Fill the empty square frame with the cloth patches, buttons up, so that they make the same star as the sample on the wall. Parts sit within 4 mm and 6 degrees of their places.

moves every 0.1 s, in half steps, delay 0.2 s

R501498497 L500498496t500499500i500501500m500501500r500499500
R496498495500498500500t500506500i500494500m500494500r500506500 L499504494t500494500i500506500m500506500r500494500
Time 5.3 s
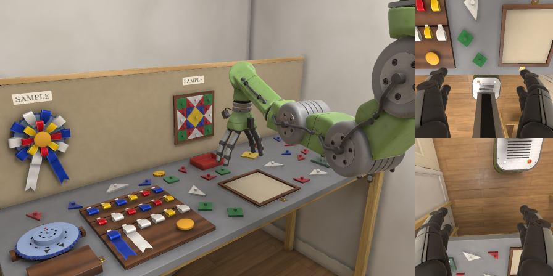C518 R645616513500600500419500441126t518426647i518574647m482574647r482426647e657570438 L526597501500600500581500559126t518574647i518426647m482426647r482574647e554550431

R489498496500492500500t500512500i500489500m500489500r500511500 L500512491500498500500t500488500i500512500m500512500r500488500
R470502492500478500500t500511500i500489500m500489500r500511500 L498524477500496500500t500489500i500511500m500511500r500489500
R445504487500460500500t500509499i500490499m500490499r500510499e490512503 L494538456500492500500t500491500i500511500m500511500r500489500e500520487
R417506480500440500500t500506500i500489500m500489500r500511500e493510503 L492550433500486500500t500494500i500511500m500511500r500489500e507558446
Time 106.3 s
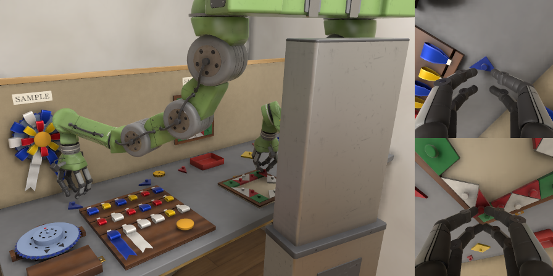C518 R556633564496595531401500486009t518483646i518508646m482504646r482492646e600594483 L385635511500600500407500536023t518519647i518480647m482481647r482519646e454573475

R496512497 L502518499
R501518497 L502510499
R504522498
R502518499
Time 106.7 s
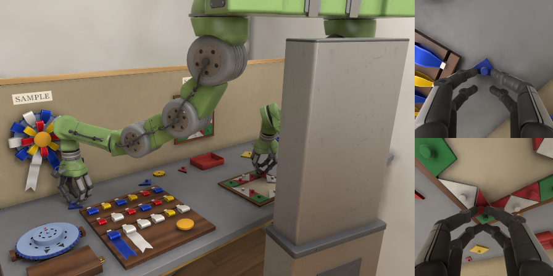C518 R555635564496595531401500485009t518483646i518508646m482504646r482492646e600594483 L385642511500600500407500536023t518519647i518480647m482481647r482519646e454574476

R503512501
R506508504
R508504507
R508502507
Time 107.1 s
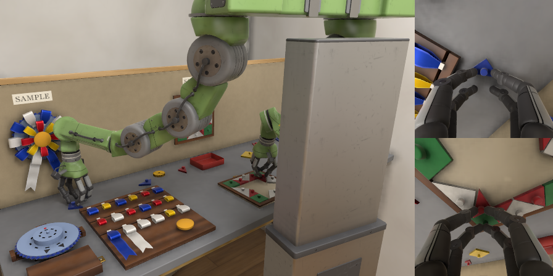C518 R555639564496595530401500485009t518483646i518508646m482504646r482492646e600595482 L385642511500600500407500536023t518519647i518480647m482481647r482519646e454574476

R508500507
hold
hold
hold
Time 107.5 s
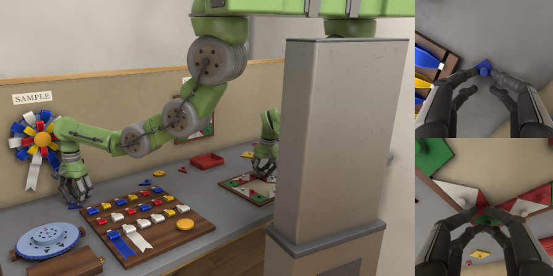C518 R556639566495595530401500485009t518483646i518508646m482504646r482492646e600595483 L385642511500600500407500536023t518519647i518480647m482481647r482519646e454574476

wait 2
Rt500503500i500497499m500496499r500504499 Lt501494500i500505500m500505500r500495500
Rt500501500i500499500m500499500r500501500
Rt500499500i500501500m500501500r500499500 Lt500494500i500505500m500505500
Rt500498500i500502500m500502500r500498500 Lt500494500i500505500m500505500r500495500
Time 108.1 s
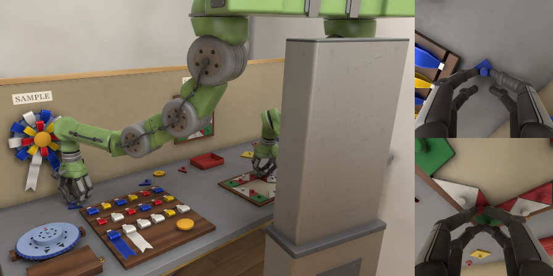C518 R556639566496595530401500485010t518483646i518508646m482504647r482491646e600595483 L385642511500600500407500536018t518516647i518482647m482483647r482517646e454574476

Rt500498499i500502499m500502499r500498499 Lt500494500i500505500m500505500r500495500
Rt500497500i500503500m500503500r500497500 Lt500500499i500500499m500505500r500495500
Rt500492500i500512500m500513500r500488500 Li500500499m500505500r500495500
Ri500513500m500517500r500487500 Lm500505500r500495500
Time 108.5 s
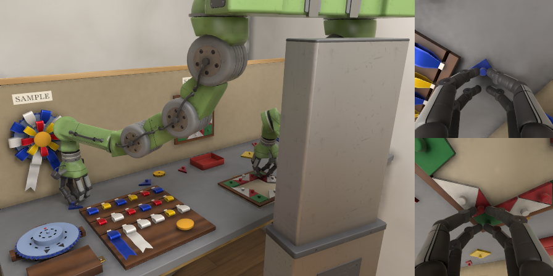C518 R556639566496595530401500485014t518480646i518510646m482506646r482489646e600595483 L385642511500600500407500536010t519511648i518485647m482489647r482511647e454574476

Rt500496500i500510500m500518500r500490500 Lm500505500r500495500
Rt500501500m500511500 Lt500497499i500504498m500504498r500497498
Rt500503500m500504500 Lt500493497i500510496m500509495r500492495
Lt500489496i500516494m500515492r500486492
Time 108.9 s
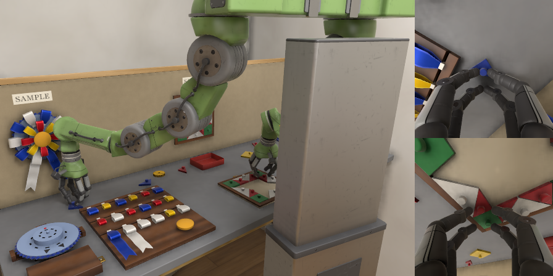C518 R556639566496595531401500485033t518473646i518522646m482523646r482477646e600595483 L385642511500600500407500536012t518513646i518485646m482493647r482507647e454574476

R502494499m500499500 L504492498t500489495i500516494m500515492r500486493
R502482499 L504480498i500515494
R503468505500498500500 L504466500m500514493
R503456516497494499500 L510452502
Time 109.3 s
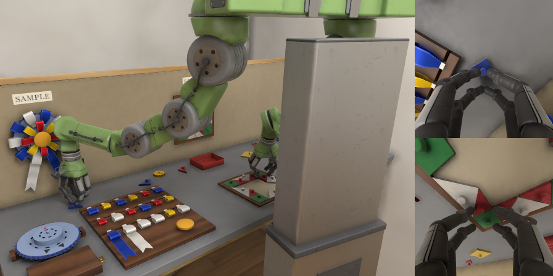C518 R556638566495595530401500485031t518476646i518523646m482525646r482476646e600595483 L385641511500600500407500536008t518511646i518487646m482495646r482506645e454574475

R503452534490490498500 L528448507
R504458554480488496500 L549448514
R505470566474484492500i500501500 L575462522
R507486570470482492500 L599478530
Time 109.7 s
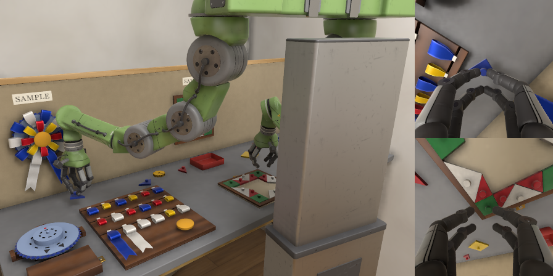C518 R556629571495597525402500480031t518476646i518523646m482524646r482476646e596593489 L389631512499600500407499536008t518511646i518487646m482495645r482506645e456574475

R511496564471480492500 L611492533
R517498554479480493500 L616498533
R522498545488480494500 L618498532
R525498537496480497500 L619500531e564514489
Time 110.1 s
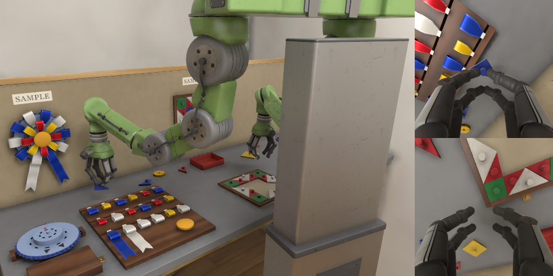C518 R558627585499600504406500466032t518476646i518524646m482524646r482476646e587586511 L410627519499600500407499536008t518511646i518487646m482495645r482506645e470580474

R527500529500480500500e499492516 L621500530499512498500e562508486
R530500525501480502500 L621500530499534498500
R534500519500480500500 L625502529501556497500
R537498513502480499500 L627502528499572498500
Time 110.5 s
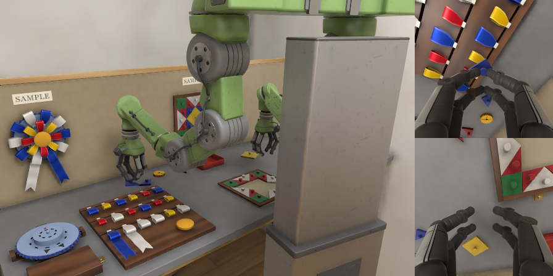C518 R563627593500600500412500453032t518476646i518524646m482524646r482476646e585581521 L436627526498600500409499542008t518511646i518487646m482495645r482506645e485584471

R541498507502480499500 L625502524499580498500
R544498499503480501500 L624502522499584498500
R548498490503480501500 L621502521499584498500
R552498484503480501500 L619502520499584498500
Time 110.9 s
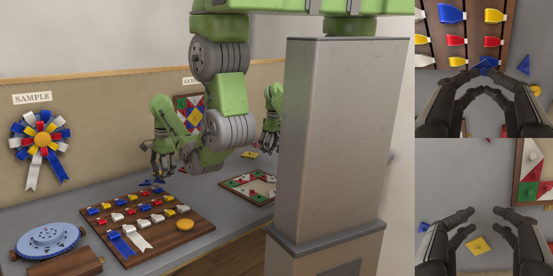C518 R571627596500600500420500440032t518476646i518524646m482524646r482476646e588581522 L463628532498600500444499583008t518511646i518487646m482495645r482506645e496585466

R555498480503480501500 L618504519501584497500
R559498474500480500500 L616508520501584497500
R555500471499482498500 L614510520499584498500
R547500473498486496500 L612510519499582498500
